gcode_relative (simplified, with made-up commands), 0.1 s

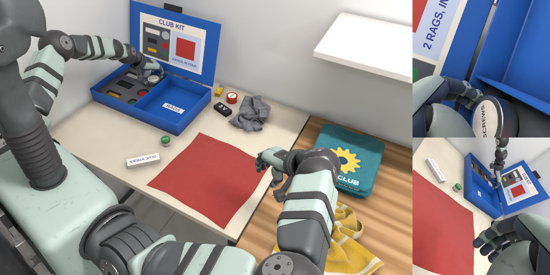R 440 -249 193, 5 16 -98, 29 94 17, 36, tips 12 15 104, 18 64 105, 3 64 105, -10 64 102. L 652 436 44, 7 18 -98, -99 12 -4, 49, tips 12 -7 105, 20 -69 105, 6 -68 106, -9 -36 47. Base. Camera -48 -505 853, 52 49 -70, 67 -74 -1

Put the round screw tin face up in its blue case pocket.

T1 G91 G1 X0.0 Y0.0 Z0.0 A0.0 B0.0 C0.0 S36.5
T2 G91 G1 X-0.1 Y-0.5 Z-0.4 A0.0 B-0.2 C0.0 S33.8
